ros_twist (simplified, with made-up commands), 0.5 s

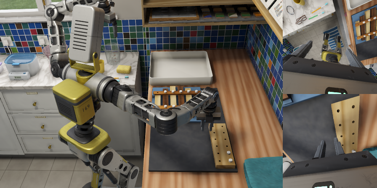R 272 -555 100, 1 0 -100, 57 -82 0, 28. L 322 111 427, 0 0 -100, 0 -100 0, 110. Base. Camera -727 -1005 1132, 61 52 -60, 62 -78 -6

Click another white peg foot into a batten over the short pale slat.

right_twist: {linear: {x: -0.056, y: -0.227, z: -0.016}, angular: {x: 0.00, y: 0.00, z: 0.00}}
right_gripper: {position: 0.028}
left_twist: {linear: {x: 0.000, y: 0.000, z: 0.000}, angular: {x: 0.00, y: 0.00, z: 0.00}}
left_gripper: {position: 0.110}
cmd_vel: {linear: {x: 0.000, y: 0.000}, angular: {z: 0.000}}
